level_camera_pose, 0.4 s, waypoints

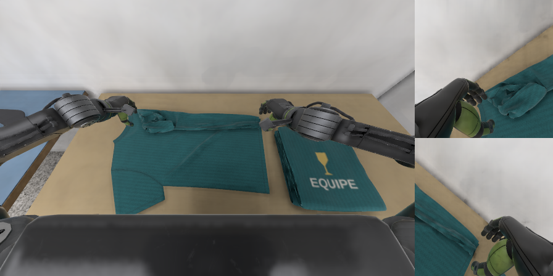R 219 406 341, -1 97 25, -8 -25 96, 55, tips 15 12 124, 21 82 125, 4 82 125, -12 83 122, -28 85 109. L -301 422 368, -1 99 16, 5 16 -99, 44, tips 15 -18 124, 21 -77 125, 4 -77 125, -12 -78 122, -27 -80 110. Base. Head 0 57. Camera 547, 0 84 54, 100 0 0
R555602335499597525492475596055t500500500i500500500m500500500r500500500l500500500 L425605342499599516505516401044t500500500i500500500m500500500r500500500l500500500 B500500500 E500500

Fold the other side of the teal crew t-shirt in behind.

R555602335499597525492475596056 L427610349499600503503503400036t500495500i500505500m500502500r500504500l500504500 B500500499
